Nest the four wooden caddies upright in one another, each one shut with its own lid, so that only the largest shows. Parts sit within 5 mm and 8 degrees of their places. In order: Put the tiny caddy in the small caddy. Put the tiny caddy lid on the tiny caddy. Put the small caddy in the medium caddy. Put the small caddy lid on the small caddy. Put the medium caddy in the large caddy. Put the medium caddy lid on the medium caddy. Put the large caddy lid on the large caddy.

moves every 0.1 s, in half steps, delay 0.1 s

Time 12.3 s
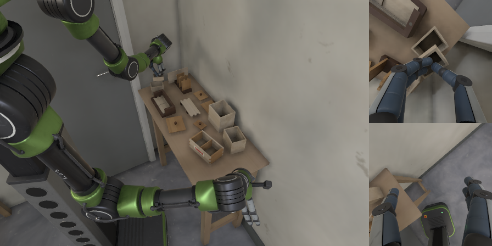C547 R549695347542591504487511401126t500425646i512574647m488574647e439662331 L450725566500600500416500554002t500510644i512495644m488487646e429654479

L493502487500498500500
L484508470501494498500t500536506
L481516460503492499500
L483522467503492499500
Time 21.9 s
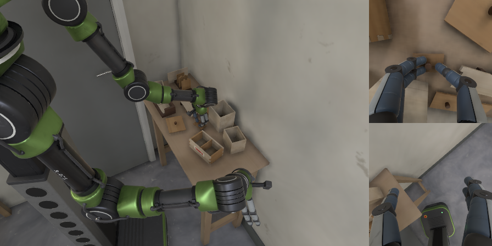C547 R549696346542591504487511401126t500425646i512574647m488574647e439662331 L511747484500600500439500579016t500517645i512484646m488484646e445657450

Li500504500m500504500
Lt500496500i500504500m500504500
Lt500496500i500504500m500499500
Li500504500
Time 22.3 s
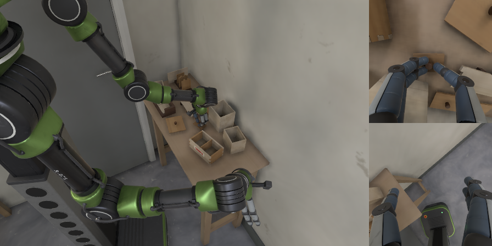C547 R549696346542591504487511401126t500425646i512574647m488574647e439662331 L511747484500600500439500579008t500513645i512488646m488488646e445657450

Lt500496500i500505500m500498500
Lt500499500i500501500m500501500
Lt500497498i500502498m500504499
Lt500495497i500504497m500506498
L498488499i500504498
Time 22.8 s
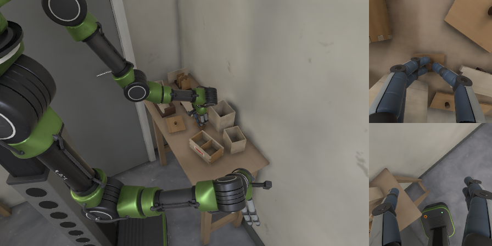C547 R549696346542591504487511401126t500425646i512574647m488574647e439662331 L511747484500600500439500579005t500511645i512490646m488487646e445657450

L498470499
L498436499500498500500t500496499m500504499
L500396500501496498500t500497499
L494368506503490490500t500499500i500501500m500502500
